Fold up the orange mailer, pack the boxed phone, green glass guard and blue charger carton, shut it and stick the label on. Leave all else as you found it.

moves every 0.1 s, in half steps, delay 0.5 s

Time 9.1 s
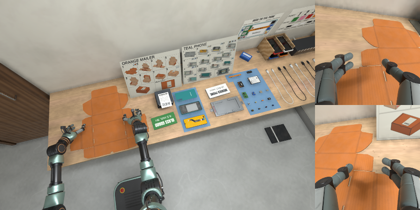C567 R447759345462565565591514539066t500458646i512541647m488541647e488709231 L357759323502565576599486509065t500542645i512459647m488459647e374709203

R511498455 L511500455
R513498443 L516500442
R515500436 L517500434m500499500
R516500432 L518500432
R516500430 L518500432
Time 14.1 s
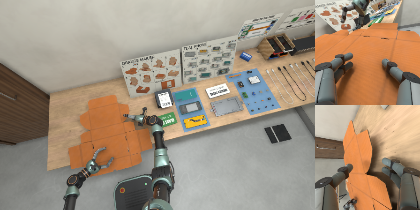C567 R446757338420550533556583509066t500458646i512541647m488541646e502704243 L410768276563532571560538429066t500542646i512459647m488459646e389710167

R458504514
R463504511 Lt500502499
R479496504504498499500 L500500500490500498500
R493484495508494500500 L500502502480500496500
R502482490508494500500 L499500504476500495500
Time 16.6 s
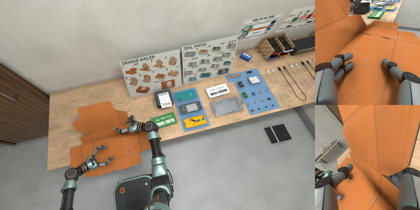C567 R434747317409538516533544584066t500458646i512540647m488542647e502709231 L410769279565547559562511422065t500542646i512459647m488460646e388711173

R522518439527472497500 Lt500500499
R521522445521476498500i500501500m500493500
R516522458515482497500
R508514479509490498500 Lm500495501
R500504498500498500500i500501500
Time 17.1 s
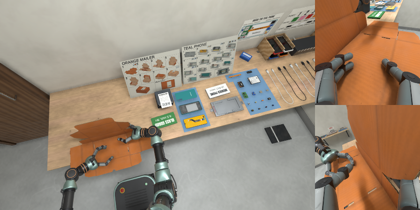C567 R437749304406535505511515598065t500458646i512539647m488542646e506710225 L410769279565547559562511422065t500542646i512459647m488460647e388711173

R485488534484514501500 Lm500495501
R473478566469528502500
R472484578464530497500m500498500 Lt500500501m500495501
R482500572467524489500
R503520556490504480500m500501500
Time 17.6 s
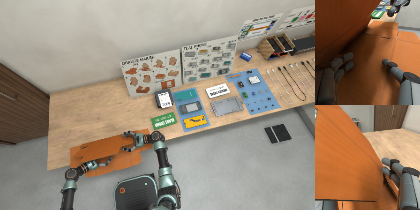C567 R441753293407536496495499600065t500458646i512540647m488540647e509710221 L410769278565547559562511422065t500542645i512459647m488460647e388711173

R524538535512480470500
R534544523523468466500m500502500
R535542517527466469500 Lt500501500
R536542515527466469500m500502500
R535540511525468468500m500502500
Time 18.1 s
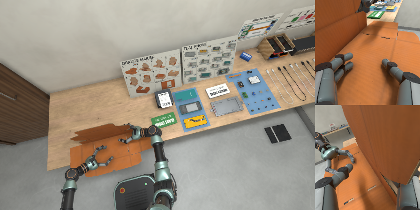C567 R437751310409541505516523596064t500458646i512540647m488537647e503708233 L410769278565547559562511422065t500542646i512459647m488459647e388711173

R533524490519474475500m500502500
R529504465511484484500 Lm500495501
R521486447506492491500 Lm500494501
R503472442i500498499
R484474438i500497499
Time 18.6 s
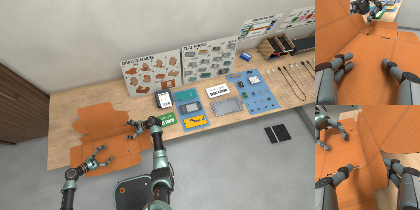C567 R447763315425566492489500599065t500458646i512541647m488539647e501704244 L410769278565547559562511422066t500542646i512459647m488459647e388711173

R467484440i500496499
R451496450 Lt500500499m500494501
R440506464i500496500
R434512483i500497500
R434516501
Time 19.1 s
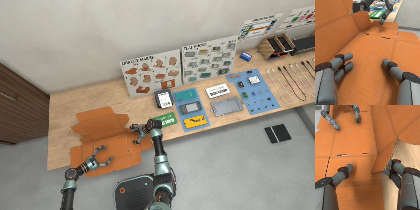C567 R452761303434575491479493597067t500458646i512544647m488540647e505709230 L410769278565547559562511422066t500542646i512459647m488459646e388711173

R444518513 Lt500500501m500495501
R458518518i500500501 L498518498
R477510514
R497500505i500501501m500501500
R525480499i500502500
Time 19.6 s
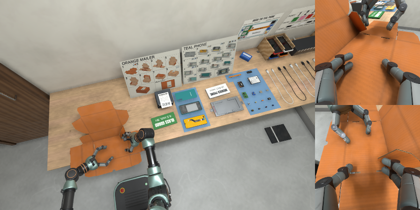C567 R437762293434574490479494598065t500458646i512539646m488540647e493711222 L410769278565547559562511422066t500542645i512459647m488458646e388711173

R549464498
R566468505
R571484514
R568500530
R555512539
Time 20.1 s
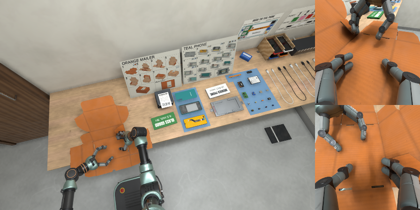C567 R431764295434574490479494597065t500458646i512540647m488540647e490710225 L410769278566547559562511422066t500542646i512459647m488459646e388711173

R531510529
Lt500501499
R498500502
hold
Lm500495501
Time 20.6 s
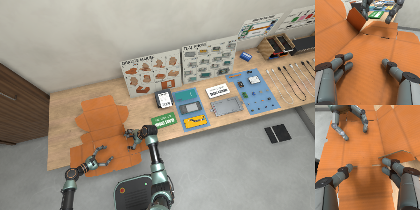C567 R449759299434574490479494597066t500458646i512541647m488541647e505709229 L410769278566547559562511422066t500542646i512459647m488458646e388711173

Lt500500501
R497504504
Lm500496502
hold
hold
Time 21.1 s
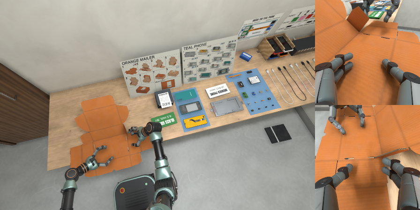C567 R451760301434574490479494597066t500458646i512541647m488541647e506709230 L410769278566547559562511422066t500542645i512459647m488459646e388711173

R526494491514504503500t500497500i500503500m500503500 L500496498t500502500i500498500m500493501
R555486480527510505500 L500474502496504501500m500492501
R563480470531512506500m500503500 L497458516512520511500m500495500
R555478458531512506500 L495458524528536524500m500502499
R537480436531512508500i500501500 L493466527539546532500m500504499
R517480416531510510500 L492474529542550537500
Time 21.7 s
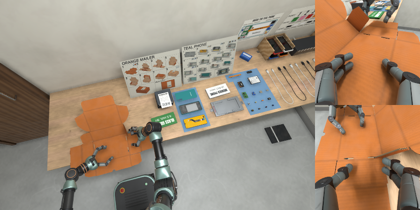C567 R452760301433574492479492597066t500458646i512541647m488541647e508709227 L410769278566548559562511422066t500543646i512459647m488459647e388711172

R503480403528510512500 L493478527544552537500
R495480403524510511500 L496480522544552537500
R491482400522508511500 L497482518544552537500m500501500
R490484398524508511500 L497484516544552537500
R489488400524508511500 L498488512544552537500
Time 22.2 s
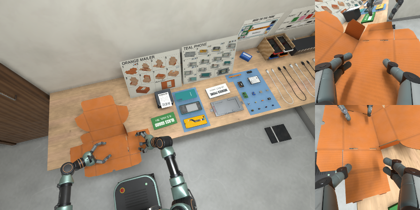C567 R465755290430568520491463593072t500455646i512544647m488544647e532702200 L409760284571550549533538414071t500544646i512458647m488456647e384712181

R484494407522508511500 L496492509542550537500
R466520434515506507500 L494500509538546534500
R448550465509504504500 L492510509533540529500
R436566492 L492524511521524518500
R435568508502498500500 L496534511
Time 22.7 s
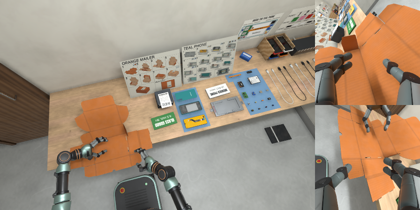C567 R463750264427554541503442582072t500455646i512544647m488544647e535688169 L408756289573558536474572436070t500544646i512458647m488457647e383711193

R446552526 L498532508
R457532540 L500524502
R466518548 L500524498
R474504550 L503528496
R487484536496500497500 Lt500509501
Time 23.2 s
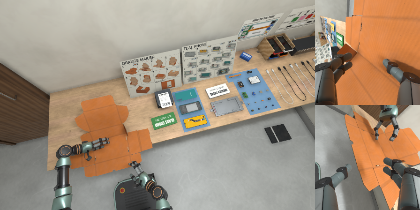C567 R451760253426546550510434575072t500455646i512544647m488544647e509693159 L406759292569566529440575473070t500544646i512458647m488457647e383710198

R494464521495500497500 L505516497t500514502
R495456515495498497500t500503500 Lt500517502
R492456521493496496500t500504500 Lt500520502
R490460529491498496500t500505500 Lt500523502
R489464535491500496500t500506500 Lt500525501
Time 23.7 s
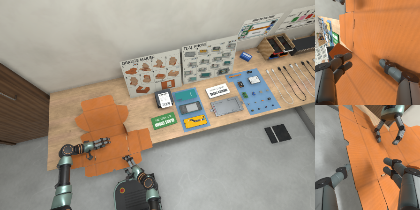C567 R441767264426546549509434575074t500453646i512544647m488544647e500700168 L406765293568567530439575473059t500533644i512458647m488457647e382710200

R489470537493500496500t500507500 Lt500526501
R488472540495498497500 Lt500528500
R487480544495498497500t500508500 Lt500529500
R487486546495500497500t500508500 Lt500530499
R486494548495500497500t500508500 Lt500531498
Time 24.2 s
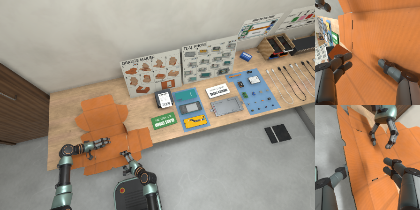C567 R439757269427553544504439579076t500451645i512544647m488544647e497701170 L406764293568567530439574473059t500534644i512458647m488457647e382710200

R488502549496500497500t500508500 Lt500532498
R489510545496498497500 Lt500532498
R490514543496498497500 Lt500533498
R491518537496500497500t500504500
R494518529496500497500t500503500 Lt500534497
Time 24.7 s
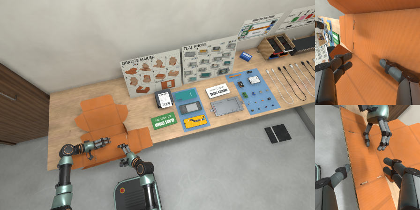C567 R437752279428558539501444583073t500454645i512544647m488544647e494706181 L406764293568566530439575473062t500537645i512458647m488457647e383710200

R497512518t500502500
R499504504t500501500 Lt500534497
R509488477506500501500 Lt500534497
R516478448509502504500t500500501 Lt500534497
R519486432509504504500t500499500 Lt500535497
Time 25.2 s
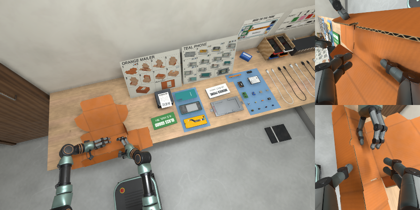C567 R434755289429561536499448586069t500458645i512544647m488544647e492710192 L407763294568566530439575473064t500538645i512458647m488457647e383710200

R521498427509504504500t500498500
R529504426509502506500 Lt500535496
R535504436507502505500t500498500 Lt500535496
R524502460 Lt500536496
R506500489502500500500 Lt500536496
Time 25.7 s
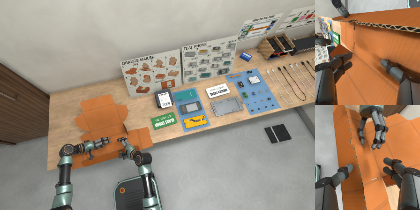C567 R436753282429559538500446584069t500458646i512544647m488544647e494707181 L407763294568566530439575473064t500539644i512458647m488457647e383710200

Rt500499500
hold
hold
hold
Lt500536496
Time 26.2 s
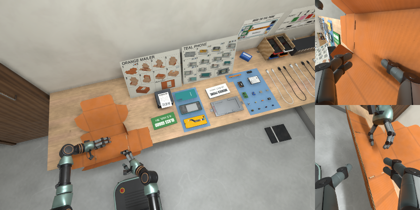C567 R443753267427553543504441580071t500455646i512544647m488544647e501700167 L407763294568566531439575474066t500540644i512458647m488457647e383710200

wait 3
R504496503t500499500i500501500m500501500 Li500501500
R531478506t500493500i500508500m500507500 Lt500511501i500505500m500505500
R561460512498500502500t500493500 Lt500502501
R573462523491498506500m500506500 Lt500501501
R571474530484498511500i500502500 Lt500505502m500502500
R572492539474498517500t500499500 Lt500509503
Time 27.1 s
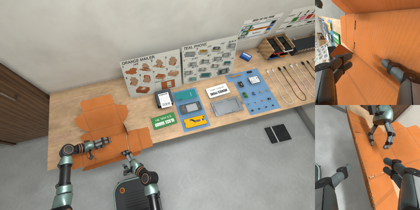C567 R443753267427553543504440580072t500455646i512544647m488544647e502700168 L407763294568566531439575473066t500540644i512458647m488457647e383710200

R569512544465498522500 Lt500511503
R563522553460496525500 Lt500513503
R550524557460496525500 Lt500515502
R525524568465498522500 Lt500516502
R493526578470498518500 Lt500518502
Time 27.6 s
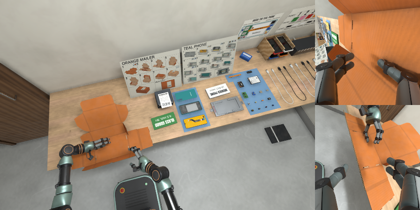C567 R459745272424553537506449586086t500448646i512551647m488551647e537694182 L406765293568567530439574473052t500531644i512462647m488461647e382710200

R468526579472498517500 Lt500519502
R456526579477498514500 Lt500520502
R454528577480498510500 Lt500521502
R450528578480498510500 Lt500523501
R442528568482498509500 Lt500524501
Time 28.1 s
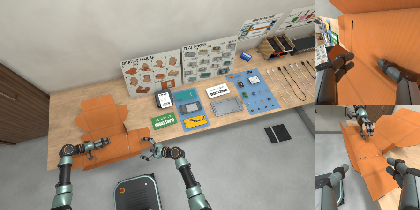C567 R472751288412544517511483598086t500448646i512552647m488551647e537700208 L406765293568567530439574473053t500532644i512462647m488462647e382710200

R431528552487500506500 Lt500524501
R419526529491500502500 Lt500525501
R412524513
R420518504 Lt500526500
R432514503 Lt500526500
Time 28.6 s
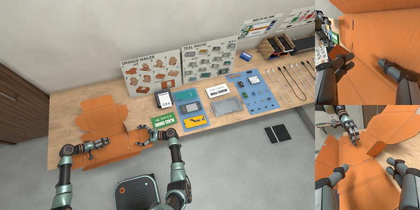C567 R460758309406534506509506599086t500448646i512552647m488551647e514705236 L406764293568567530439574473054t500533645i512462647m488462647e382710200

R442510503 Lt500527500
R445508501
R467506491509494498500
R496502479517488497500 Lt500527500
R510502471519484498500
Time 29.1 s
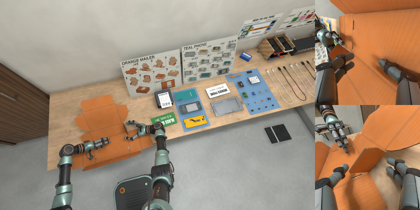C567 R438764315405531504508511599086t500448646i512552647m488551647e498703247 L406764293568567530439575473055t500534645i512462647m488462647e383710200

R512502470519482498500i500499500
R510500471520482500500 Lt500528499
R510502471520482500500i500498500
R510504471519482498500
R509504473519484498500i500497500
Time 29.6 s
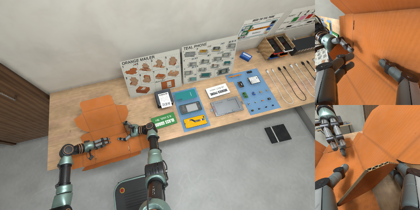C567 R430766312406533501502503600087t500448646i512552647m488551647e495703246 L406764293568567530439575473056t500535645i512462647m488462647e383710200

R506510481513490498500
R502514492i500496501
R498516498500498500500i500495501
R498518498
R498520498i500495500 L497500493t500527500
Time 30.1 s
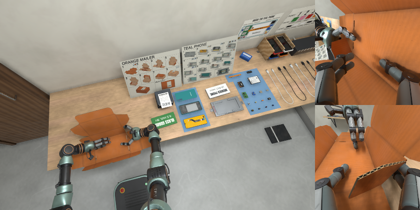C567 R433767305407535492486484598087t500448646i512554646m488551647e497705242 L407764293568567530439575473057t500536644i512462647m488462647e383710200

Ri500494500 L493474495496498499500
L483460495493490496500
R501516496 L471456492485482493500t500512499
L456466483473472491500t500491501
Ri500495501 L444484473464462487500t500480501
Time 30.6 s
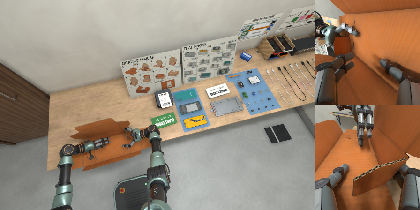C567 R434769303407534489482482597087t500448645i512553646m488551647e496703246 L407764293568566530439575473059t500538644i512462647m488462647e383710200

L439496470458458486500t500481501
L437500469456458485500t500488500
L438500471458458486500t500494500
L436500471456456485500
Ri500494501 L431502476456458485500
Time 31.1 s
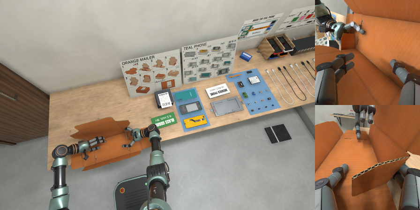C567 R433769303407534488482484597087t500447645i512552646m488551647e496703246 L399755291566568531449571452076t500555645i512462647m488462647e377711194

L424506483458458486500
L415514495460460486500
Ri500494500 L411522509464462487500
L414526522467466489500
Ri500494500 L424530534471472490500
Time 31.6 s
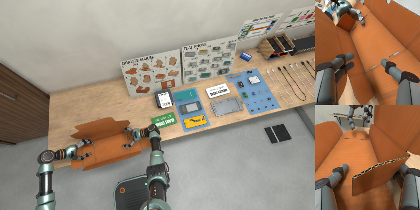C567 R434769303407534488482484597087t500447645i512552647m488551647e496703246 L381755282563572529486547413060t500539646i512462647m488462647e362710189

Rt500501501i500494500 L469526541481482494500
L524520543492492500500
Ri500494500 L561514530
L573506512
L555500480
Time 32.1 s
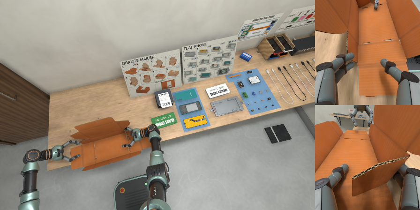C567 R434769303407534488482484597087t500447645i512552647m488551647e496703246 L358760284563573525523513404060t500539646i512462647m488462647e348703199

L528496451
L523494437
L532494439
L548494454
Ri500497500 L561496469
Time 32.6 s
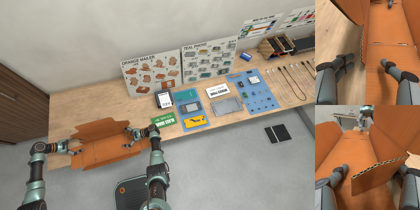C567 R434769303407534488482484597087t500447646i512551647m488551647e496703246 L368764292563574524529507405060t500539646i512462647m488462647e357706202

Ri500498500 L567498489i500504500
L566498507i500505500
Ri500499500 L560500524
L552500537
L537502540
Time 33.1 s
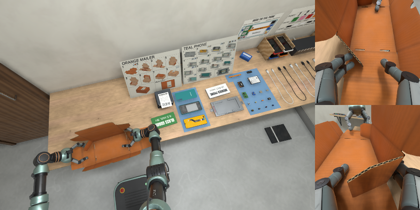C567 R434769303407534488481484597085t500448646i512549647m488551647e496703246 L377763277562574525530507405061t500539646i512459647m488462647e363710186

Ri500497501 L525502540
L513502527i500499500
L504500509i500498500
Rt500501500i500495501 L482498478i500498500
Ri500494500 L457496449i500498500
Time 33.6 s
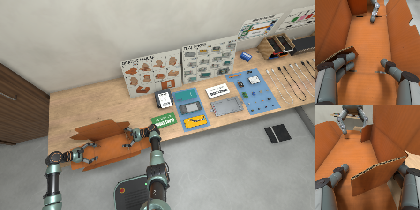C567 R434769303407534488481484597087t500448646i512552646m488551647e496703246 L393763282562574524529507405059t500539646i512465647m488462647e376711192

L438496445i500498500
Rt500501500 L429498459
L447500479
Ri500494500 L481500494
hold
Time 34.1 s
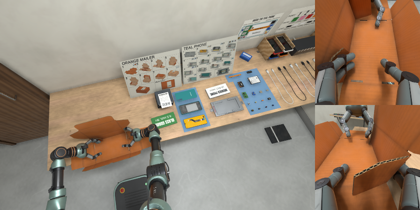C567 R434769303407534488482485597088t500447646i512553647m488551647e496703246 L393763283562574524529507405059t500539646i512464647m488462647e374711190

hold
hold
hold
hold
L498502502
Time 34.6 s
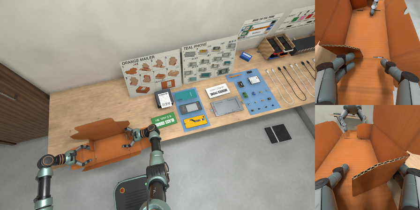C567 R433769303407534488482484597087t500447645i512552647m488551647e496703246 L381763276562574524529507405059t500539646i512463647m488462647e364710185

hold
L500500500
Rt500501501
hold
hold
L466494477508496502500
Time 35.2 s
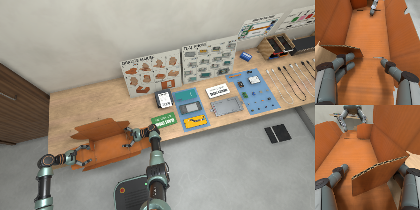C567 R433769303407534488482484597087t500447645i512551647m488551647e496703246 L381763276562574524529507405059t500539646i512463647m488462647e364710186

L430492452513494505500
L421494433515494505500
L437498428516494503500
Ri500496501 L474508427510496502500
L511518435
L543514470
Rt500501500i500495500 L560506508
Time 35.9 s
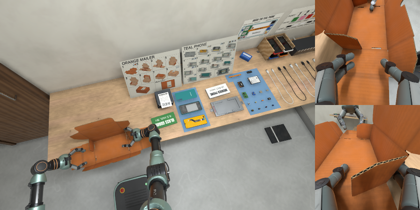C567 R433769303407534488482485597087t500447646i512551646m488551647e496703246 L369762267559574532532515406059t500539646i512462647m488462647e353707172

L544494537
L516484552
L502478560
L504472564
L520472563
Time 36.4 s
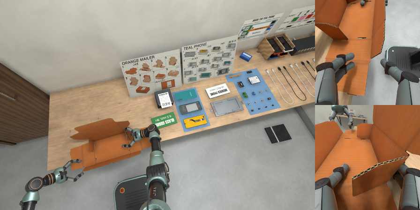C567 R434769303407534488482484597087t500448646i512552647m488551647e496703246 L371765255558573537534520408059t500539646i512462647m488462647e351703158

L535476558
L553486543t500498499
Rt500501501 L564494529
L565502511
L564510494
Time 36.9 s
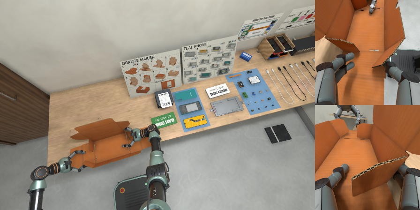C567 R433769303407534488482484597087t500447645i512552647m488551647e496703246 L377759272558573536534519408061t500540646i512462647m488462647e361709174

L553516482
L539514479
L521508488
Ri500495500 L505500495
L487480495t500501501
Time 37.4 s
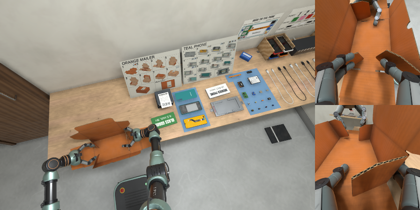C567 R434769303407534488482485597087t500447646i512551647m488551647e496703246 L393758278558573536533519408058t500538645i512462647m488462647e378712179

L471460490
L462454486t500502501
L457456481
Rt500501500 L449464471
L441472460
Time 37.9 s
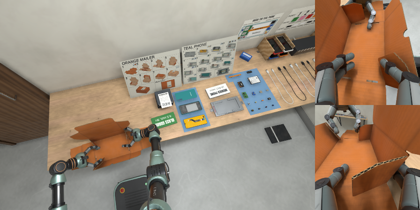C567 R434769303407534488482485597087t500447646i512552647m488551647e496703246 L397758275558573536534519408058t500538645i512462647m488462647e382712176

L436476455
L443478460t500500499
L464486475
hold
hold
